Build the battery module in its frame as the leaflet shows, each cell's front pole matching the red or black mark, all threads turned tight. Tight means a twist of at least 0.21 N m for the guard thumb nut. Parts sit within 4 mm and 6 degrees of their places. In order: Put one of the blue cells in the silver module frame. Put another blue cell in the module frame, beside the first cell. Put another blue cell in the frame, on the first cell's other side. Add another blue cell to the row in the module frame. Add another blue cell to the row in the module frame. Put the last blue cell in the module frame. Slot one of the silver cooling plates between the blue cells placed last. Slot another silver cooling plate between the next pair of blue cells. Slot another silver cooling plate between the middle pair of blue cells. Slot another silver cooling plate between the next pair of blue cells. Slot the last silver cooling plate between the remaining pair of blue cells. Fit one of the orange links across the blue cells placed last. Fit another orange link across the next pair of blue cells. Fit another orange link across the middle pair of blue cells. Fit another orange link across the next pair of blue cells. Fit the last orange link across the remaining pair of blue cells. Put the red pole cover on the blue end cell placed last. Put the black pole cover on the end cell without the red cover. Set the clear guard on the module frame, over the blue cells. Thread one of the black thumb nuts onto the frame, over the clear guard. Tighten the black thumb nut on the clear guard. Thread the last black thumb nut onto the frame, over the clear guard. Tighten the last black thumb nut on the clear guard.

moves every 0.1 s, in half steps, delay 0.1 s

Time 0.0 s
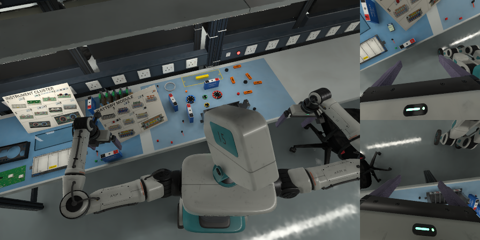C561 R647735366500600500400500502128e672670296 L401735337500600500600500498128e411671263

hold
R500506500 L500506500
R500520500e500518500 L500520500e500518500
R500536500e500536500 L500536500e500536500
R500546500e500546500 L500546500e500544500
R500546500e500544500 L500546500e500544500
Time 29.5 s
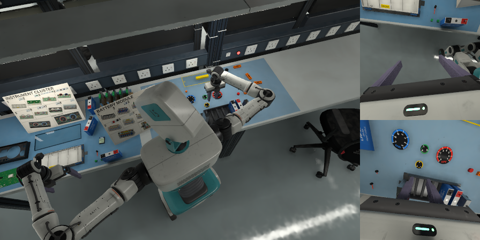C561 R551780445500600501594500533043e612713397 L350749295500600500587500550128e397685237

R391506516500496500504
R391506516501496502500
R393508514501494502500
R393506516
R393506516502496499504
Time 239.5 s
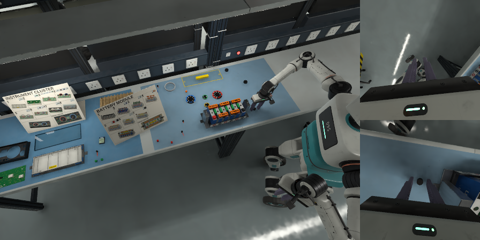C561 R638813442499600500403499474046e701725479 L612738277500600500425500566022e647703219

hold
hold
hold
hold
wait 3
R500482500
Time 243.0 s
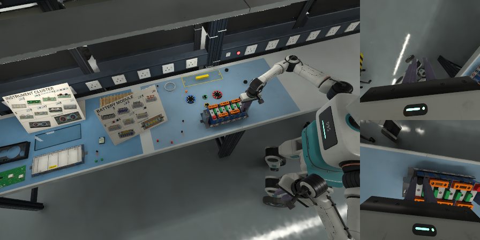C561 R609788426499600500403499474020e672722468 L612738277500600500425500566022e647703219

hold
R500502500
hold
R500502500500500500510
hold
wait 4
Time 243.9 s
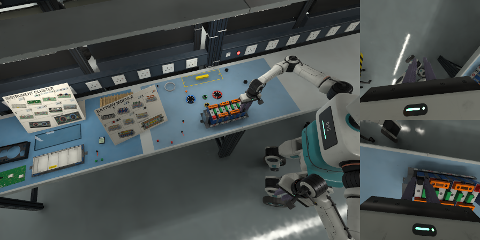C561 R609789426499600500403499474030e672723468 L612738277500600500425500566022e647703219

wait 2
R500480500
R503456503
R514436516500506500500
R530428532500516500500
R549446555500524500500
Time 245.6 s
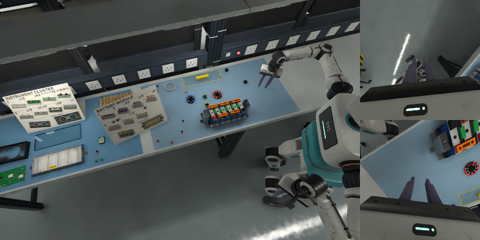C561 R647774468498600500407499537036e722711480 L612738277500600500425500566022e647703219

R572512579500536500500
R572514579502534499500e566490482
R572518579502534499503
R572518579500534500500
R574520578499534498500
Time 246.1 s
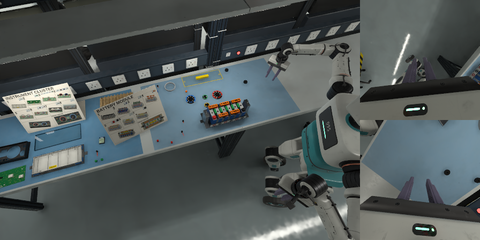C561 R667778490498600501424498566042e741707475 L612738277500600500425500566022e647703219

R572522579502536499500
R571524577502536499503
R571526577500534500500e521498488
R571528577500534500500e513506494
R569530578502534499500
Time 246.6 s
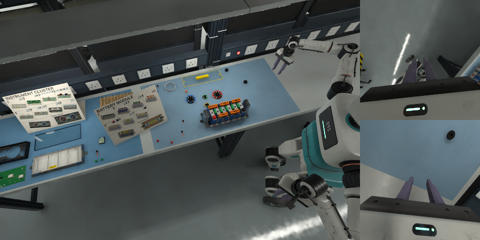C561 R687784511499600500450499587045e750705471 L612738277500600500425500566022e647703219

R570532575502534499503
R570532575502532499500
R569534576502532499500
R566536574502532499500
R563534571502530499500
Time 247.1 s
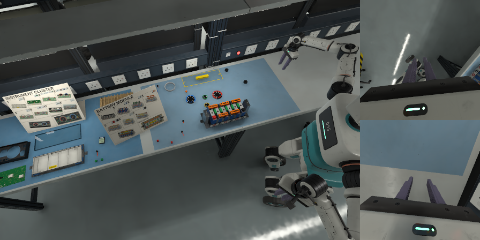C561 R706793532499600500480500598048e748706472 L612738277500600500425500566022e647703219

R549528555502524499500
R534520537502518499500
R515510520
R505502507
hold
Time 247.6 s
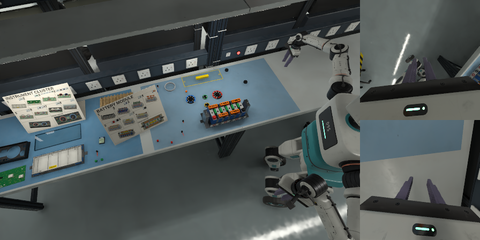C561 R717799545499600501499499600048e740709476 L612738277500600500425500566022e647703219

hold
B501500501
B505500507
B513500518
B524501532
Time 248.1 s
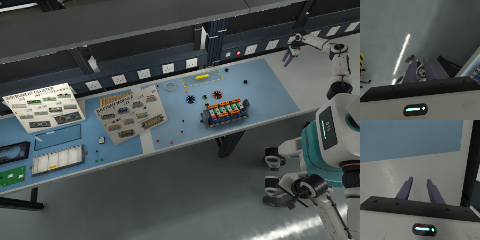C561 R716799545499600501499499600048e738709476 L612738276500600500424500565022e647703219

R494500500 L497502499 B533501544
R492500501 B541502555
B546503563
R497500499 L499500498 B551503569
B554503573
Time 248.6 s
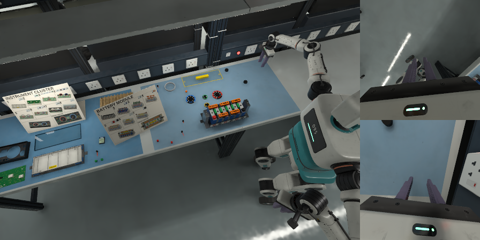C561 R660799545499600501481499598048e695709481 L606738262500600500414500551022e651703212

B555504575
B554504574
B551504570
B547503564
B541502556
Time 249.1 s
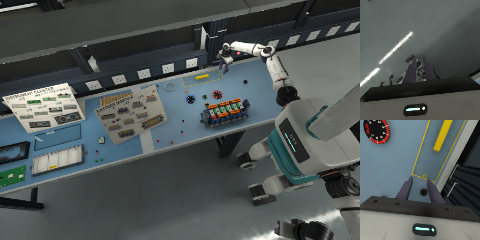C561 R577799525499600501455499589048e628709474 L603738238500600500403500525022e660703203

B533501546
R503500501 B525501534
L503500501 B516501521
R503500503 L501500502 B507500508
R506500504 B507500496
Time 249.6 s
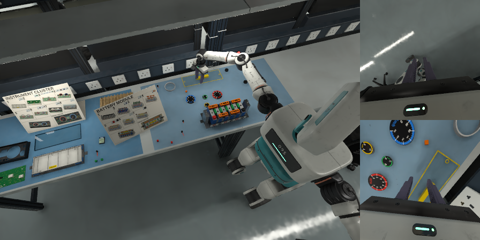C561 R533799504499600501441499581048e592709462 L604738224500600500400500510022e666703199

L501498502 B517500484
B531499473
L491504499 B543498463
R498502501 B552498456
B559498450
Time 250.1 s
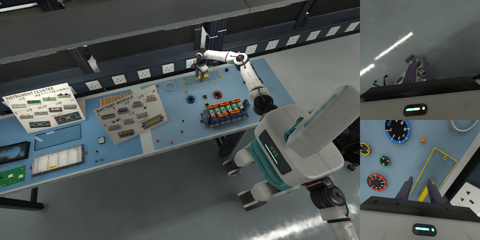C561 R535799508499600501447499585048e590709461 L584738224500600500401500517022e645703193

R502500499 B562497447
B563497446
B561497447
B556497451
B549498458
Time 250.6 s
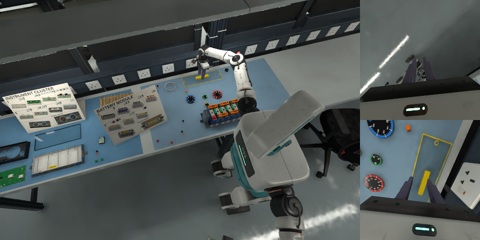C561 R540799517499600501465499594048e585709460 L531738229500600500407500536022e584703187

B539499466
R500498500 B528499475
R500498500 L504498499 B516499486
R498500501
L504498499
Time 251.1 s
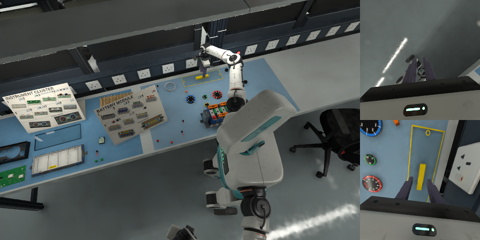C561 R543799522499600501476499597048e581709460 L501738237501600500412501547022e549703189

hold
hold
hold
hold
hold
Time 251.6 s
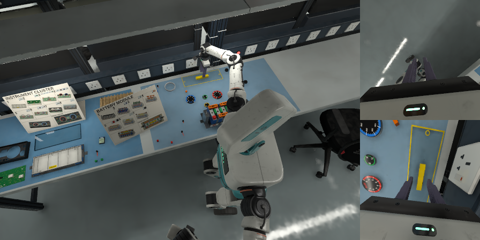C561 R543799522499600501476499597048e581709460 L502738236500600500411500547022e550703189

R499500504
R498500507
R499500504
hold
hold
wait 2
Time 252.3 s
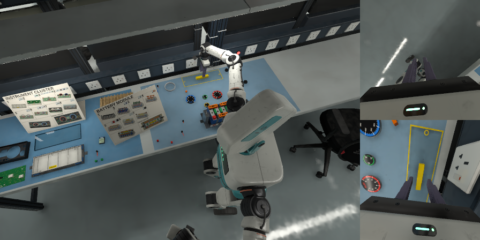C561 R543799523499600501476499597048e579710460 L502738236500600500411500547022e550703189

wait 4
R503500501
hold
R501500502500502500500
hold
hold
R499514498
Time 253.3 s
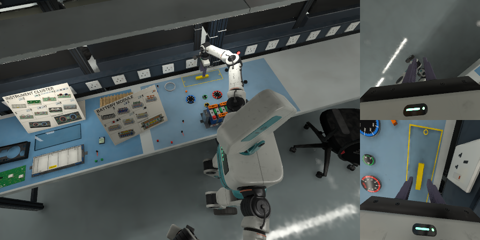C561 R543799523499600501477499597048e579710460 L502738236500600500411500547022e550703189

R497530497
R497540499
R498540501
R498536501
R500532500
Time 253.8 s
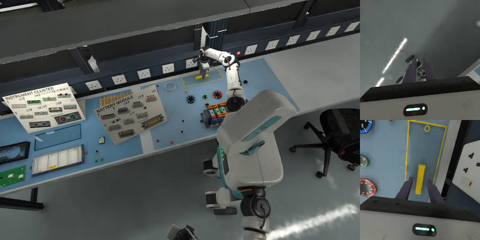C561 R543808523499600501477499597048e575711460 L502738236500600500412500547022e550703189

R502518499500502500500
R500506500
hold
R500500500500500500462
hold
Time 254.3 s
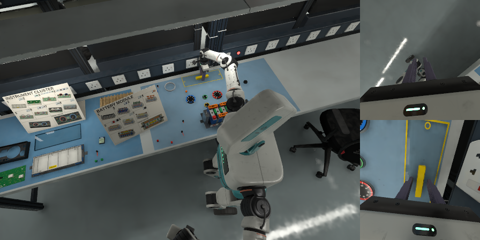C561 R543811523499600501478499597048e573713461 L502738236500600500411500547022e550703189

hold
hold
hold
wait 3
R504486486500498500500
R510472467
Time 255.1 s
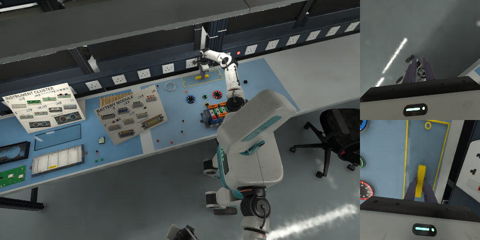C561 R543811523499600501478499597022e573713461 L502738236500600500411500547022e550703189

R515450446501498502500
R519432432498496501500
R519424426498496501500e592460472
R519430426498496501500e581468470
R515446440e559472473
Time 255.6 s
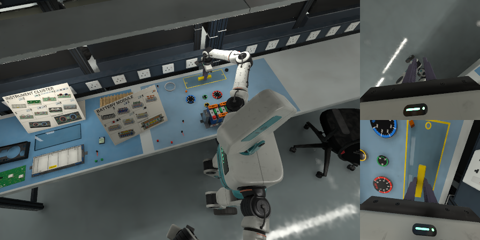C561 R547798508500600502475498597022e595703456 L502738236500600500411500547022e550703189

R513462457
R507482477
R502494493498498501500
hold
hold
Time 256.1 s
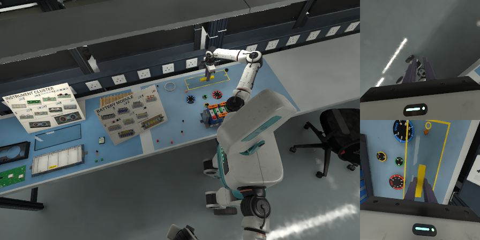C561 R549789499499600501473499596022e604698452 L502738236500600500411500547022e550703189

B499500501
B493500506
B482500516
B469499527
R501496497500500500500 L506498498 B457498537
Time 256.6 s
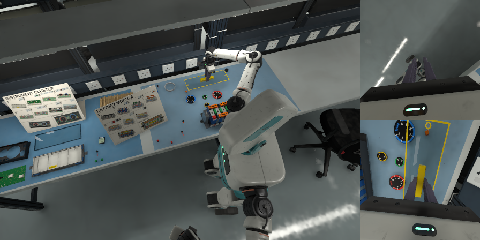C561 R549789498499600501471499596022e605698452 L507738235501600500411501545022e556703188

B448498545
B442498551
R500498500 L502500499 B438497555
L502500499 B437497556
B438497555
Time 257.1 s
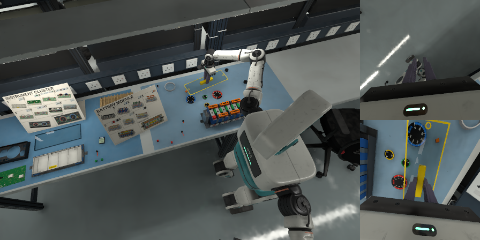C561 R547789492499600501455499589022e610698457 L552738225500600500404500528022e608703188

B443497551
B450497544
B460498536
B471499526
B484500515
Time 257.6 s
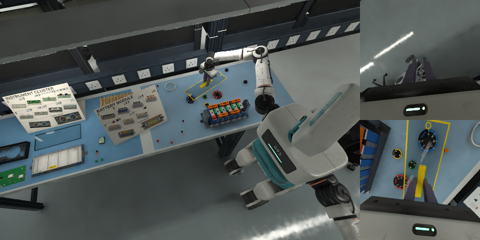C561 R547789486499600500439499579022e615698462 L600738224500600500401500511022e662703197

R500498500 L496502499 B493500504
B491500497
B479500493
R505498502 B465501489
B454501486
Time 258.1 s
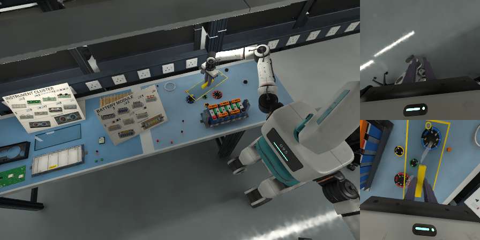C561 R551789487499600501438499578022e620698465 L608738227501600500400501509022e671703201

B445501483
B440501481
B437501480
B437501481
B440501482
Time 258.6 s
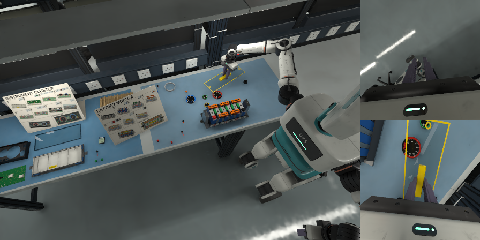C561 R590789505499600500443499582022e657698478 L629738241500600500401500516022e690703211

B446501483
B454501485
B464500488
B476500492
B488500496
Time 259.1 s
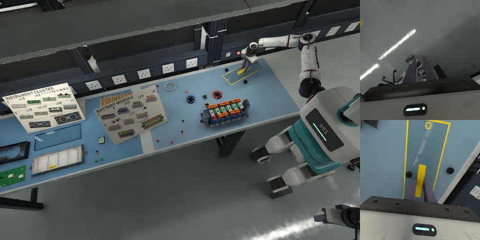C561 R626789518499600500448499586022e691698487 L650738253500600500402500521022e708703219

B498500493
B501500479
L496500501 B501500461
R505498502 B500500447
R505498502 B499500440
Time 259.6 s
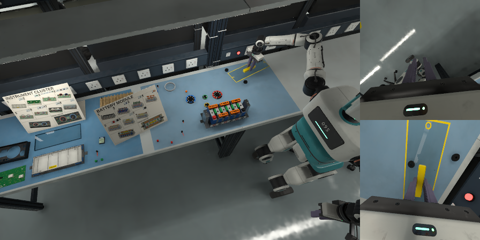C561 R639789524499600501454499589022e702698489 L645738257500600500404500528022e701703220

B499500442
B499500450
B500500465
R497498499 B500500483
R495498498 L501500497
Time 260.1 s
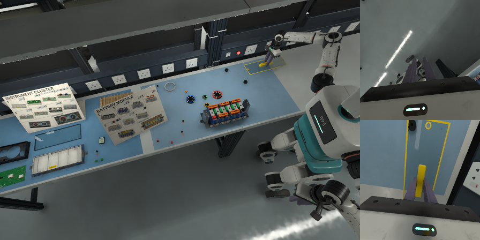C561 R673789534499600501472499596022e728698487 L627738272500600500411500546022e674703224

hold
hold
hold
R487496486
R472492469
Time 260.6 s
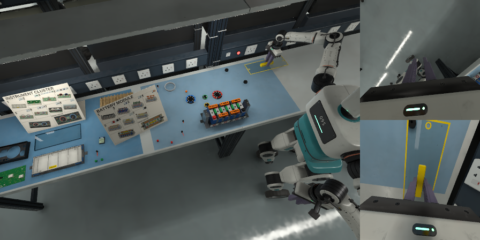C561 R674789534499600501473499596022e728698487 L626738272500600500412500547022e674703224

R455486450
R441484434
R433482424
R431482422e478504510
R429482423e473512514
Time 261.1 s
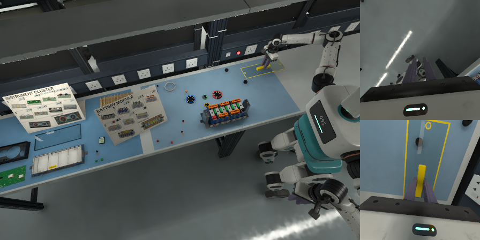C561 R661786520499600501473499596022e726696488 L626738272500600500412500547022e674703224

R429482423e467514516
R431482422e457512517
R431484422e453520518
R431482422
R431482422
